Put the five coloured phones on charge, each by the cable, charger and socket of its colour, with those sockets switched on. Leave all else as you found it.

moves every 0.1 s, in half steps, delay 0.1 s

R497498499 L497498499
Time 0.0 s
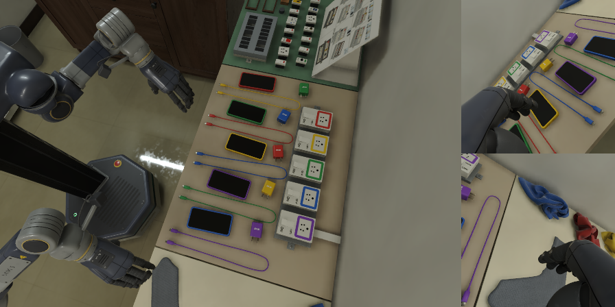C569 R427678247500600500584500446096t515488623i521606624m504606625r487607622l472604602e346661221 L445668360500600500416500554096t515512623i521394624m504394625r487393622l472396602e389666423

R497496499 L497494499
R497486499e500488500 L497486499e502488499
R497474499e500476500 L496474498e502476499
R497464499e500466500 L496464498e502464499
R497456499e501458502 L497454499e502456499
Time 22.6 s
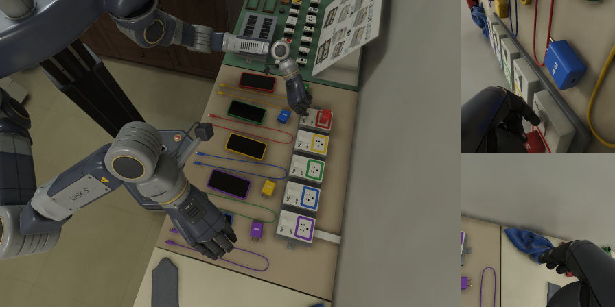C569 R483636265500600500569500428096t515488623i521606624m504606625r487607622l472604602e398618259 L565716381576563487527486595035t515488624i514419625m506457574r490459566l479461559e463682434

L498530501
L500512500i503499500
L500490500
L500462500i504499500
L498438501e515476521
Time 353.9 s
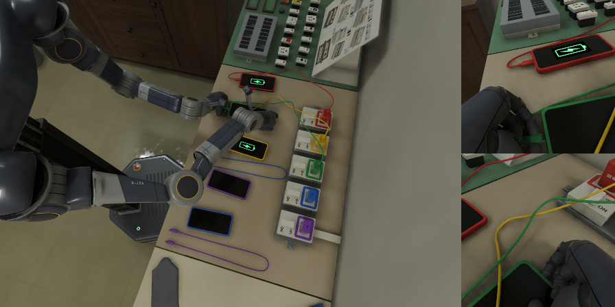C569 R520730376479589540598516515016t519529603i516576608m506544567r490542559l479540554e460664288 L487731387545589494489498401000t514463604i518443608m507455563r490457556l478458550e392698398

Rt499504500i503483495m500500497r499501498l500501498
hold
Rr500501498
Rt498502501i502484496m500501499
Rt498501502i502485497 Lt505483490i504519488
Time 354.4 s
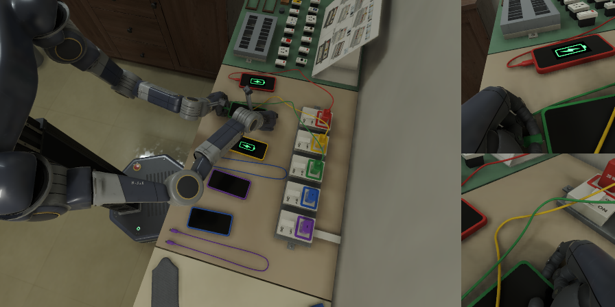C569 R520730376479589540598516515014t519531602i516576607m506544563r490543556l478542551e460664288 L487731387545589493489498401000t514463604i518443608m507455563r490457556l478458550e392698398

R480520506t498500502i502486497 Lt502494497i501507497
R482520505t498499502i502487497 L508502494t500501500i500499500
R483520504t498498502i502488497 L505502497t501502500i500498500
R487518502t498497502i501490498 Lt501504501i500497500
R490518500t498496502i501493498 L501502502t501505500i500497500
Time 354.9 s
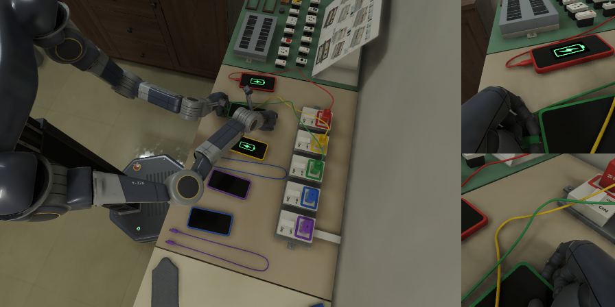C569 R520730376479589540597516516015t519529603i516574608m506545563r490543556l478542551e460664288 L487731387545589493489498401002t513465604i518441607m507455563r490457556l478458550e392699398

R491518497t498496502i501494499m500499501r499499501 L498500501t500504501
R492516496t497496503i500496500m500499502r500499502l501499502 Lt500504501i499497501
R494516495t497496503m500499504r500499503 L498500501i499497501
Ri500498500m500499504r500499503l501499503
Rm500499504r500499503l500499503 L497502499
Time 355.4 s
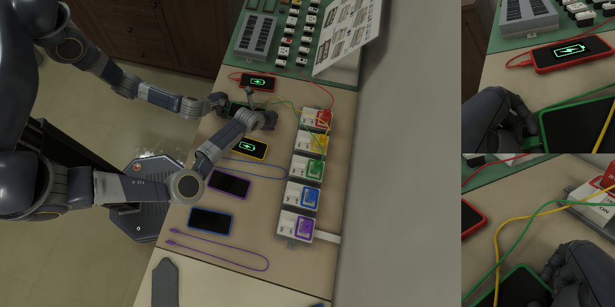C569 R520730376478589540597516516016t520527604i517571608m506544566r490542559l479541553e460664289 L487731387545589493488498401009t514470605i518438608m507455563r490457556l478458550e392699398

Rt497496503i500499500m500500503r500499503l500499503
Rm500500503r500499503 Lt504501502i500501500m500502512r500503510l501503509
Rl501500502 Lt504497500i501505498m500502510r500502508l501503507
Rm500500502r500500502 Lt504493498i502509496m500501505r500501504l501501504
Lt503491497i502509496m500500497r500500497l501499498
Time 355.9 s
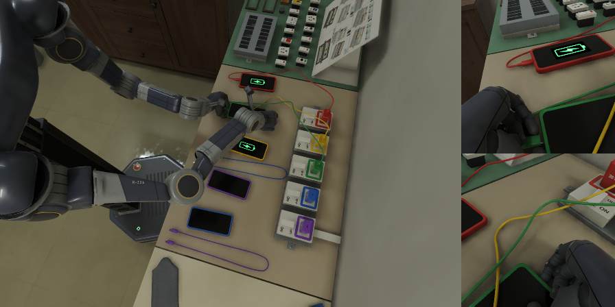C569 R520730376478589540597516516015t520527604i517571607m506544570r490541563l479540557e460664289 L487732387545589493488498401004t517467605i519441606m507457572r490460563l479461557e391699398

Rm500500501r500500501l500500501 Lt501502502i499496502m499500502r500500502l500500502
Rm500500501 Li499494502m499500504r500501504l500500502
L500500500t501505503i498493502
L497502502500506500500i498494501r500500504l500500502
L494502502501514502500r500499503
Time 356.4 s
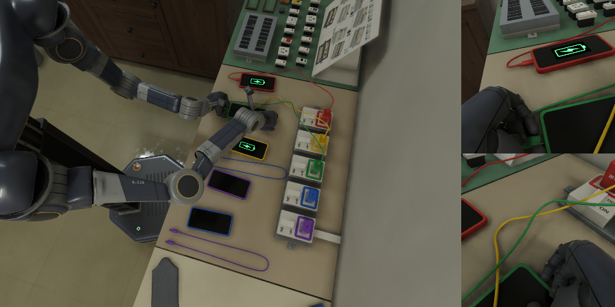C569 R520730376478589540597516516016t520527604i517571607m506544572r490541564l479540558e460664289 L487731387545589493487498401006t517468606i518437607m506457574r490461565l479460558e391699398

L490504502503520501500i499497501r500499503
L488504504503524501500t500496500i500503501r500499500
L488504501501520502500r500500499
L491504501501512502500t499495499i501505500
L494504499501506502500i501505500
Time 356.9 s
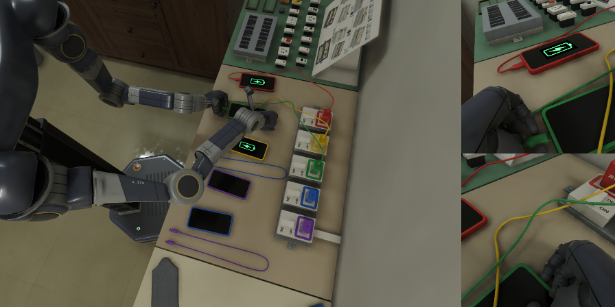C569 R520730376478589540597516516016t520527604i517571607m506544572r490541564l479540558e460664289 L484731388543589486470500405005t518467607i518437608m506457574r490460567l479461560e380701390

Li500505500
Lt499501500i500505500
Lt500497498i501506497r500500499l500500499
Lt501487492i503514491m500500497r500500497l500500497
Lt503478486i505521485l501500497
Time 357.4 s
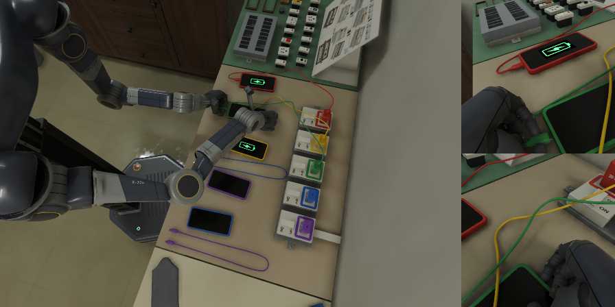C569 R520730376478589540597516516016t520526604i517571607m506544572r490541564l479540558e460664289 L484731388542590486469500405001t518465606i519442607m506457574r490460566l478461559e379701389

L499504498t503477486i505522485m501500497r500500497
Lm501500497r500500497l501499498
Lt503477485m500500497r500500497l501500498
Lm500500497r500500497l500500498
Li505523483m500500497r500500497l500500498
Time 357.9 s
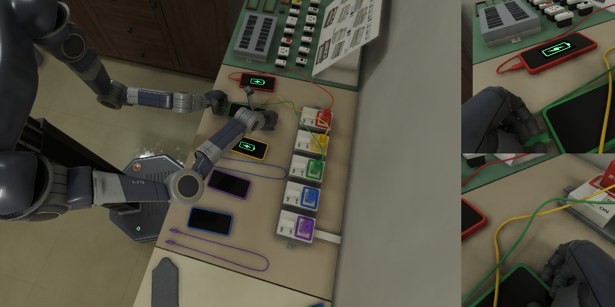C569 R520730376478589540597516516016t520526604i517571607m506544572r490541564l479540558e460664289 L484731388542590486468500405000t518464606i518442608m507457568r490460562l479460555e379701389

hold
Lt503477484m500500497r500499497l500499498
hold
L499504498500498500500
L498506497499492498500m500499498r499499498l500499499
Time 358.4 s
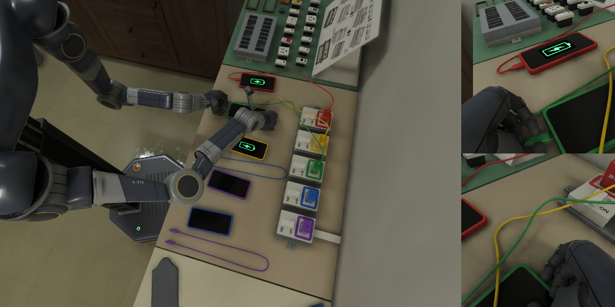C569 R520730376478589540597516516016t520526604i517571607m506544572r490541564l479540558e460664289 L484731388542590487469501405000t518464606i519442608m507457565r490459558l479459552e379701388

L498506494498484497500
L500506493495480496500
L502506492495478496500m500499499r500498499l500499499e538494537
R491516497 L505506489496482498500
R489516498 L508506490497486499500
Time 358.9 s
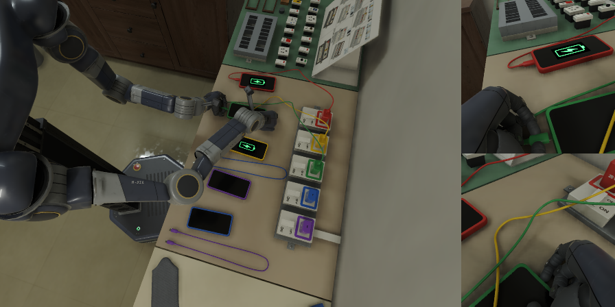C569 R520730376478589540597516516015t520527604i517571607m506544572r490541564l479540558e460664289 L484731387547588492485500401000t517464606i519442608m507455563r490458556l478458551e384700394

R486518500 L509506489497492499500
R484518501 L511504488498496501500
R482518503 L510504490501500502500
R482520505t498497502 L512504492501502502500
R481520504t498500502i501492499m500500499l500500499
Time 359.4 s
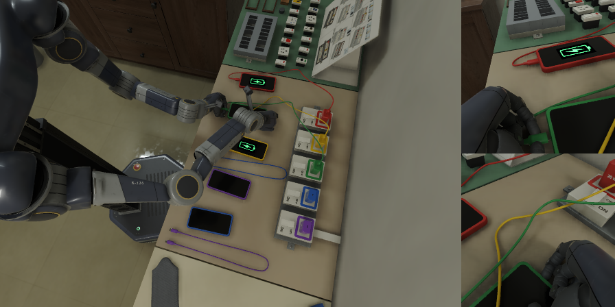C569 R520730376479589540597516516018t519526604i516575608m506544572r490541564l479540558e460664288 L485731386547588496491500400000t516463605i518442608m507455562r490457556l478458551e390699398

R479520505t498502501i501490498m500500497r500500497l500500498 L510504493496502498500
Rt499504501i502487497
Rt499505500i502486496m500500497l501501498
Ri502485496m500500497r500500497l501501498
Rt499505500m500500497l501501498
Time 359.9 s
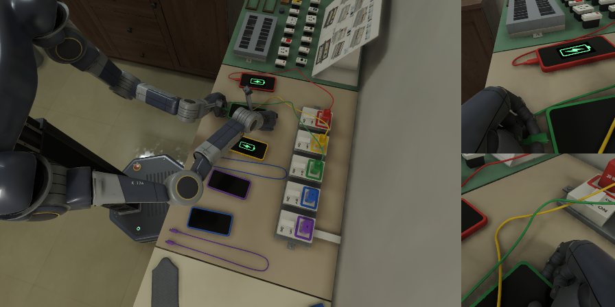C569 R520730376479589540598516515016t519528604i516576608m506544568r490541561l479540555e460664288 L485731386547588495491499400000t516463605i518442608m507455562r490457556l478458551e391699398

Rm500500497r500501497l500500498
Rm500500497r500501497l500500498
hold
Rt498501501i502487497m500501498r499501498l500501498 L510504493499500498500
Rt498500501 L513506494498500497500
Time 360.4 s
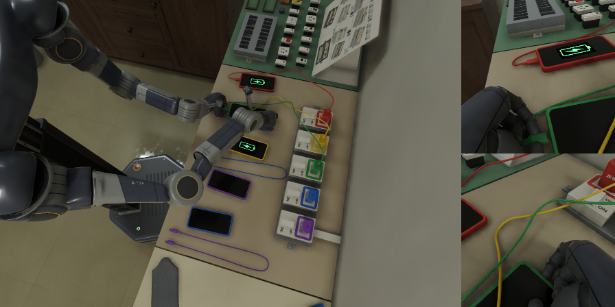C569 R520730376479589540598516515014t519530603i516575608m506544564r490542557l479541552e460664288 L485731386547588495491499400000t516463605i518442608m507455562r490457556l478458551e391699398

Rt498499502i502488498r499501499 L513506494495500496500
Rt498498502i502489498 L514506493495500496500
R480520506t498497502i502490498
Rt498496502i501491498 L514506493500502500500
Rm500500501r500500501l500500501 L514504493501502502500
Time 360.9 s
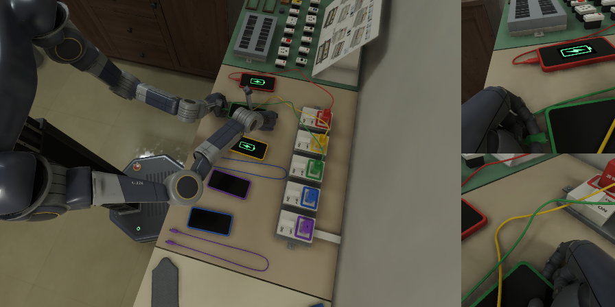C569 R520730376479589540598516515014t519531603i516576608m506545563r490542556l478542551e460664288 L486731386549587495493498400000t515463605i518442608m507455562r490457556l478458551e391699397

Rt498495503i501492499m500500502r500500502 L514504493501504502500
R477520506m500499503l501499502
Rr500499502 L513504494498502497500
Rm500500502r500499502l501499502
Rt498497502i501490498r500500501
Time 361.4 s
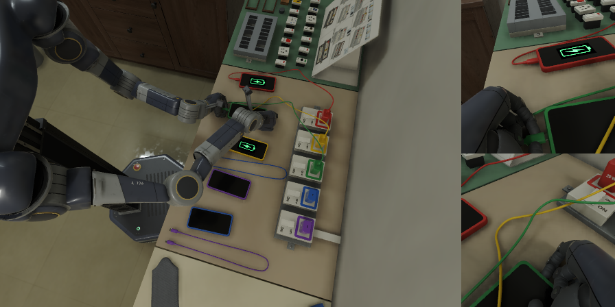C569 R519730376479589540598516515015t519530603i516576608m506544566r490542558l479541553e460664288 L486731386548587495493498400000t514463604i518442608m507455562r490457556l478458551e392699398

Rt498498502m500501499r500501499l500501499
Ri502489498m500500497r500501498
Rt498499502i502488498m500500497r500501497l500501498
Rt498500502i502487497m500500498
Rt498501502l500500499 L513504494498502501500
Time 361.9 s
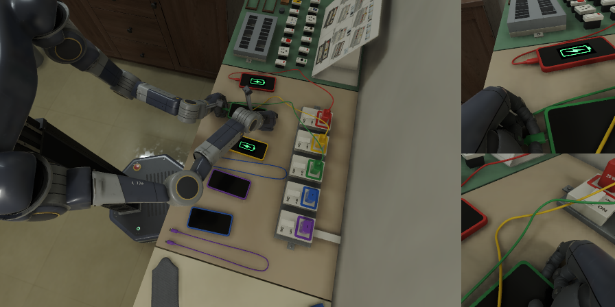C569 R519730376479589540598516515016t519530603i516576608m506544564r490543557l478541552e460664288 L486731386548587495493498400000t514463604i518442608m507455562r490457556l478458551e391699398

Ri502486497 L515504494
Rt498501501 L515504494497502502500
Rm500500499 L514504493
Ri502485496 L514504493496500501500
L515504494
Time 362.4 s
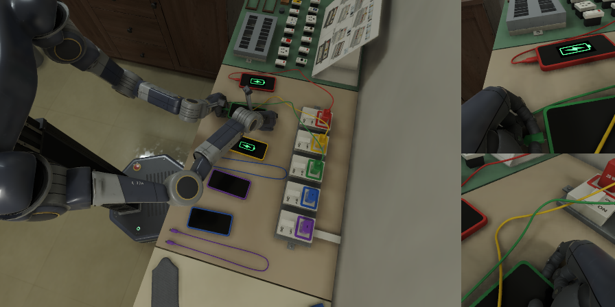C569 R519730376479589540598516515015t519530603i516577608m506545563r490543556l478541551e460664288 L486731386546588494494496400000t514462604i519442608m507455562r490457556l478458551e394698399

R479522508 L517504493501502502500
L517502493504504502500
hold
hold
L514502495498502497500
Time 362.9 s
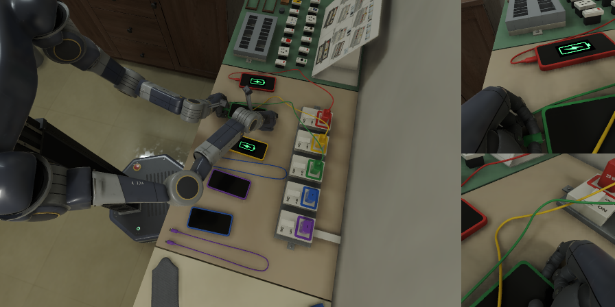C569 R520730376480589540598516515015t519530603i516576608m506545563r490543556l478541551e460664288 L487731386544589495494497400000t513462604i519442607m507455562r490457556l478458551e395698399

hold
hold
hold
L513502494t507479487i505523484m500500501
R482520505 L511502495t506486492i503516490m500501503r500501502l500501501
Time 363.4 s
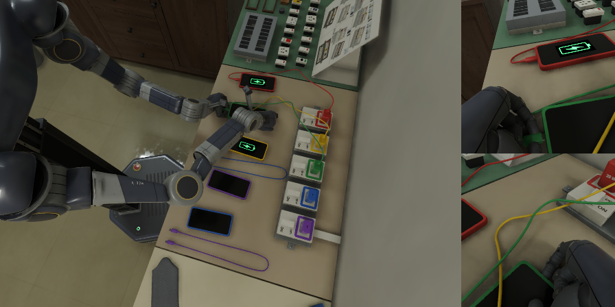C569 R520730376479589540598516515015t519530603i516576608m506545563r490543556l478541551e460664288 L487731386545589494494496400000t513462604i519442607m507455562r490457556l478458551e395698399

R483520504 L509502496t505498500i501504497m500501506r500502507l501502505
R487520502 L508502497t504506502i499496500m500502509r500501506l501504506
R490520500 L505502497t504507503i499494501m500501508r500501505l501502507
R493518497t498501501i501490497 L500502500500500500500t503507502i499494501m500500506r500500503l500501504
R492518496t498499502i501493498 L498502501t504506502i499495501m500500502r500500504
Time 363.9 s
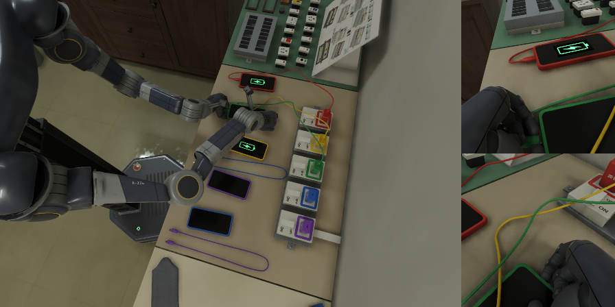C569 R520730376479589540597516516015t519529603i517572608m506545563r490543556l478541551e460664288 L487731385546589494493496400003t515466605i518439607m507457572r490459562l479461558e394698399

R492516496t498498502i501495499 L498502501t504505502i499496501m500499502r500500505l500500501
R492516496t498497503m500500502r500500501 L499502498t504504502i499496502r500500505
Ri500497500m500500503r500499502l501499502 Lt503500500i500501500r500501502
Rt497497503m500499504r500499503 Lt502494498i501506498m500500497r500500497l501499498
Rt497496503i500498500m500499504r500499503l501499503 Lt503489496i502511496r500500497
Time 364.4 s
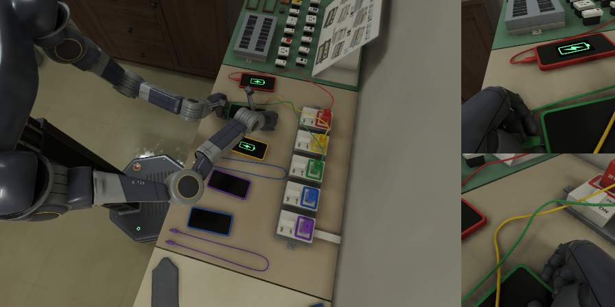C569 R520730376478589540597516516015t520528603i517571608m506545565r490542558l478541552e460664289 L487731386546589494493496400008t516469606i518437607m507456574r490460567l478461559e394698399

Rm500499504r500499503l501499503 Lt502488495i502511495m500500497r500500497l501499497
Ri500499500m500500503r500499503 Lt501503502i499496502m500500502r500500501l500500502
Rm500500503l500500502 Lt501504502i499495502r500500502l500500502
Rr500500502 L500500500500500500500t501507502i498492502
Rm500500502l500500501 L497502502501504502500t501507502i498492502r500500502l500501501
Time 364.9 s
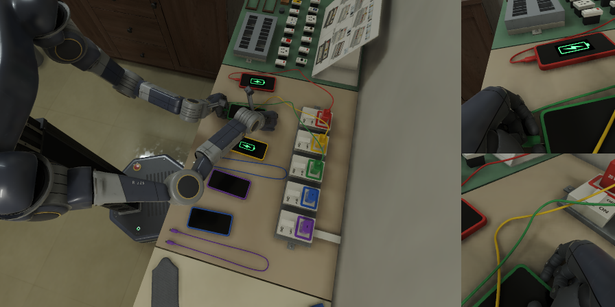C569 R520730376478589540597516516014t520528603i517571608m506544570r490541562l479540556e460664289 L486731386545589494493496400005t517467606i518439607m507456574r490460566l479460559e394698399

Rr500500502l501500501 L491502504502510503500t502507502i499493502
Rt497496503 L485502506503514505500i499495502
L482502505505516507500t500500499i499498501r500499500
Rm500500501l500500501 L482504505503514505500t500493497i501506498m500500499r500499498l500499499
L483504504502510503500t500485494i502513495m500500497r500500497l501500497e470506484
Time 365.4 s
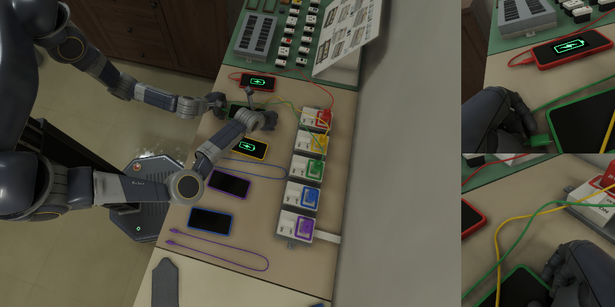C569 R520730376478589540597516516014t520528603i517571608m506544572r490541564l479540557e460664289 L483731387541591492482499402014t518474607i517433608m507456574r490460567l479461560e388699397

L486504500t502479490i504519490r500500497e479504488
L489504498t502479489i504519489m500500497r500500497l501500497e486502490
L493502500t502481490m500500497r500500497l501500497
Li503517490m500500497r500500497
Lt502481489i504519488m500500497r500500497l500500498
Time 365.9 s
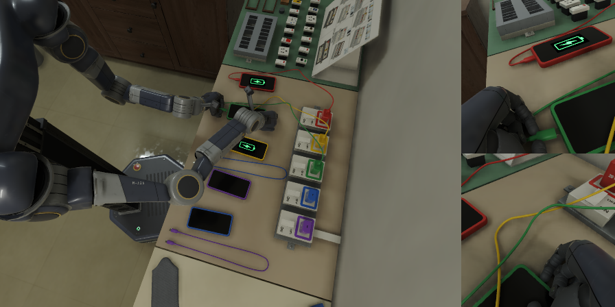C569 R520730376478589540597517516015t520527604i517571608m506544572r490541564l479540558e460664289 L481732387540591491478500402000t519463604i518440606m507456569r490460562l479461555e383700393

Lt502481488i504520487m500500497r500500497l500500498
Lt502480487i505521486m500500497l500499498
Li505522486m500500497r500499497l500499498
L497504499
Lt502480486m500499498l500499499
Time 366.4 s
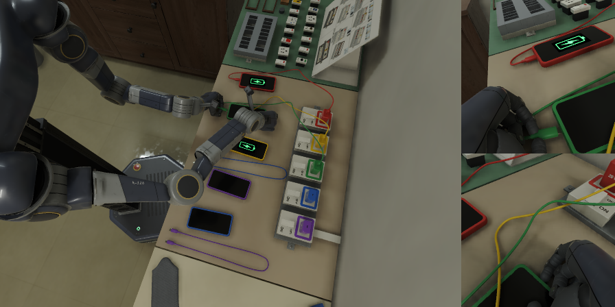C569 R520730376478589540597517516015t520527604i517571608m506544572r490541564l479540558e460664289 L480732387540591491479500402000t519461605i519443606m507456565r491460558l479460552e382700393

Li505520487r499499499
hold
Lt502479485i505521486r499499499l500499499
hold
hold
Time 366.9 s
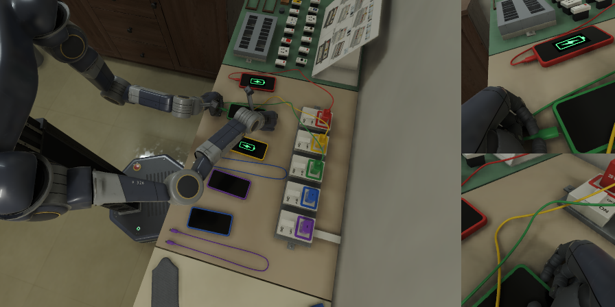C569 R520730376478589540597517516015t520527604i517571608m506544572r490541564l479540558e460664289 L480732387540591491479500402000t520461605i519443607m507455563r490458557l478459551e382700393

L501504497499494498500t502478484m500500499r500499499
L501506494497488499500
L503506493498486501500
L503506493497488499500
L505506494499492498500
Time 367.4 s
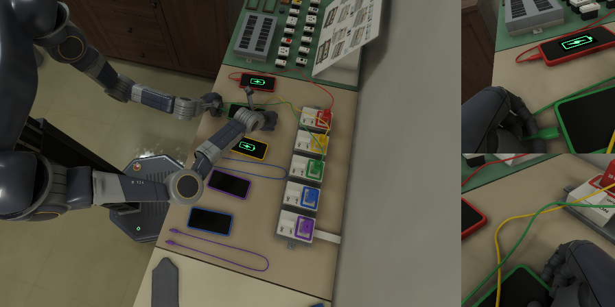C569 R520730376478589540597516516015t520527604i517571608m506544572r490541564l479540558e460664289 L480732386541591493487499401000t519461605i519443607m507455562r490457556l478458551e386700395

R491516497 L507506495499496498500
R489516498 L509506496
R488518501 L509504496
R487518502 L509504496501502502500
R484518501 L509502496502502503500
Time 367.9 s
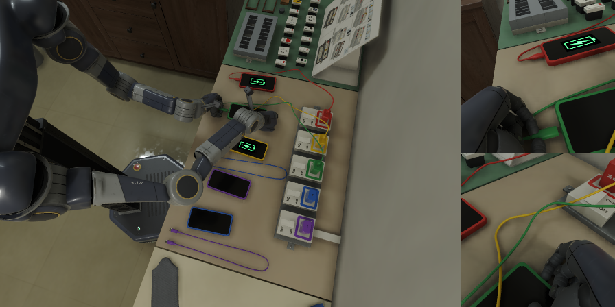C569 R520730376479589540597516516017t519527604i516574608m506544572r490541564l479540558e460664288 L481732386541591494489499401000t518460605i519443606m507455562r490457556l478458551e388699397

R482520503 L508504497
L508504497499500498500
Rt498498502i501494499
Rt498499502i501492499m500500498r500500498l500500498
Rt498500502m500500497r500500497
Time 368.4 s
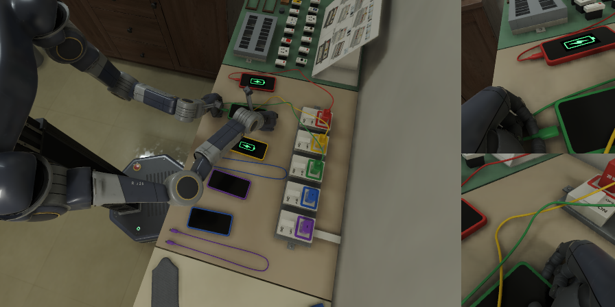C569 R520730376479589540598516516017t519527604i516575608m506544572r490541564l479540558e460664288 L481732386541591494490498401000t518460605i519443606m507455562r490457556l478458551e389699397

Rm500500497l501500498
Rm500500497r500500497l501501498
Ri501491498m500500497r500500497l501501498
Rm500500497l500500498
Rm500500497r500501497l500500498
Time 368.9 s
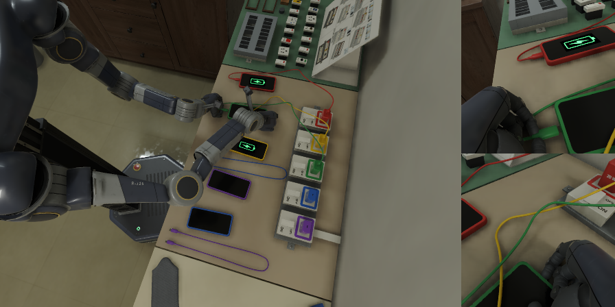C569 R520730376479589540598516516017t519527604i516575608m506544567r490541560l479541554e460664288 L481732386541591494490498401000t519460605i519443606m507455562r490457556l478458551e389699397

Rt498501501m500500497l500500498
Rm500501498l500501498
Rm500501498r499501499
Ri501490498r499501499l500501499
Rl500501499
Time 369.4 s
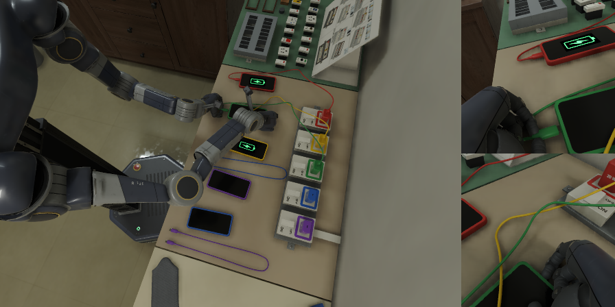C569 R520730376479589540598516515017t519527604i516575608m506545564r490542557l478541552e460664288 L481732386541591494490498401000t519460605i519443606m507455562r490457556l478458551e389699397

Rr500501499
hold
hold
hold
hold
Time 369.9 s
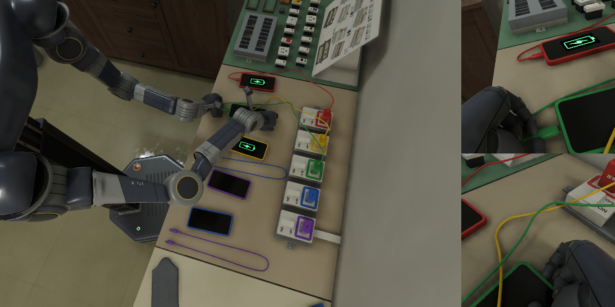C569 R520730376479589540598516515017t519527604i516575608m506545563r490543556l478542551e460664288 L481732386541591494490498401000t519460605i519444606m507455562r490457556l478458551e389699397

hold
hold
hold
hold
hold
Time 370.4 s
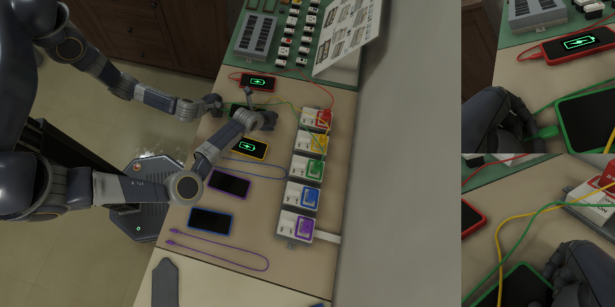C569 R520730376479589540598516515017t519527604i516575608m506545563r490543556l478542551e460664288 L481732386541591494490498401000t519460605i519444606m507455562r490457556l478458551e389699397

hold
L507504500
L508504502
L509504503
L511506502
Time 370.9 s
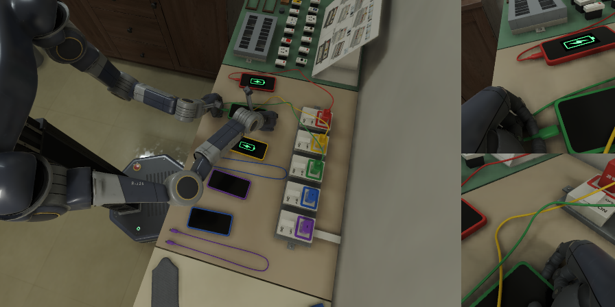C569 R520730376479589540598516515017t519527604i516575608m506545563r490543556l478542551e460664288 L481732386541591494489498401000t519460605i519444606m507455562r490457556l478458551e389699397

R483520504 L514506503499500498500
hold
R482520505t498501501 L514504500
Rt499502501i502488497 L516504499
R479520505t498502501 L516504499503504501500
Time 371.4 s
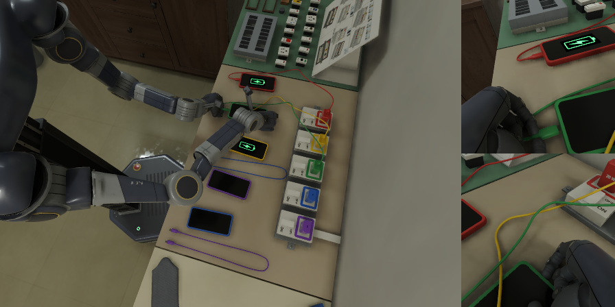C569 R520730376480589540598516515017t519528604i516576608m506545563r490543556l478542551e460664288 L482732386541591494490498401000t519460605i519444606m507455562r490457556l478458551e389699397

R477520506t498503501i502487497 L516504499504504502500
R476520507t498503500i502485496
Rt499505500i503483496 L513504498499502498500
R477522509t499506499i503481495
Rt499506499i503480494
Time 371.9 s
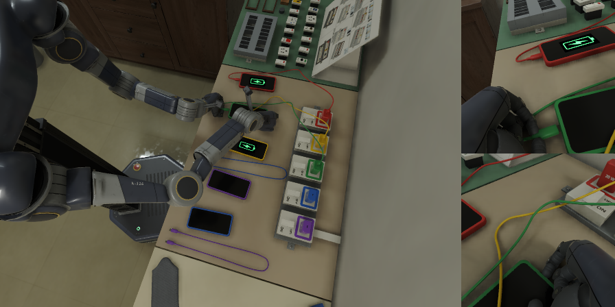C569 R520730376480589541598515515015t519530604i516577608m506545563r490543556l478542551e460664288 L482732386541591494490498401000t519460605i519444606m507455562r490457556l478458551e390699398

hold
Rt499502501i503482495
Rt499500501
Rt498499501i502484496
Rt498496502i502486497
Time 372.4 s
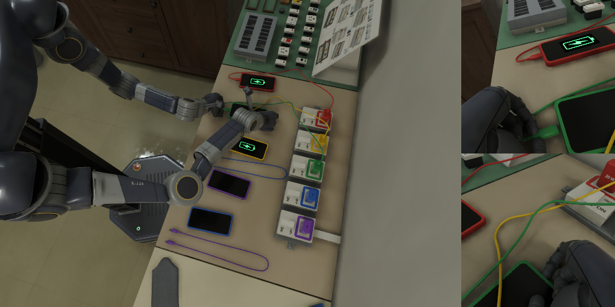C569 R520730376480589541598515515011t519534602i516576607m506545563r490543556l478542551e460664288 L482732386541591494490498401000t519460605i519444606m507455562r490457556l478458551e390699397

Rt498495503i502488498 L513504498502506499500
Rt498493503i502490499 L513504501502512499500
Ri501491499r500500501 L512506504500518500500
Rt498493503m500500502r500499502l501499502 L513506505500520500500
Rt498494503i501491499m500499503r500499503 L512506504502518499500
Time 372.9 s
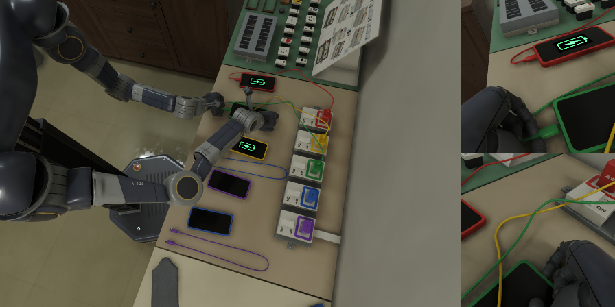C569 R520730376480589541598515515016t519530603i516578608m506545564r490543557l478542551e460664288 L482732387540591490480498402000t519460605i519444605m507455562r490457556l478458551e385700395

Rt498497502i501488499l501499502 L513506501502512499500e496500505
Rt499501501i502485497 L513504498499506498500
Rt499506500i503481495 Lt503480486i504519489r500499500
Rt500512497i504475491m500501499r500500499l500500499 L514504495
Rt500517495i505471488m500501498r500501498 L514504495503504501500
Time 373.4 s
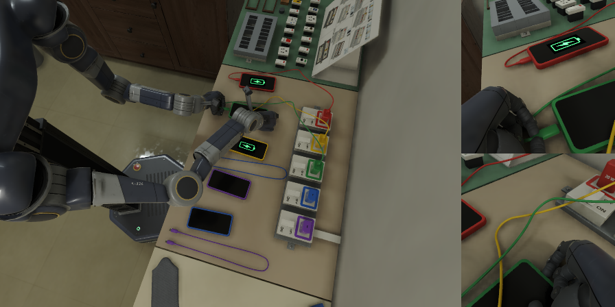C569 R520730376480589540598515515016t519530604i516578608m506544566r490542559l479541553e460664288 L482732387541591488476498403000t519459604i519446605m507455562r490457556l478458551e383700394

Rt501515495i506469487l500501498
Rt500506499i505473489m500500498r500501498 L514504495501504502500
Rt499497503i504478492
Rt498491505i503484495m500501498 L514504495499504498500
Rt498488506i502487497r500500499l500500499
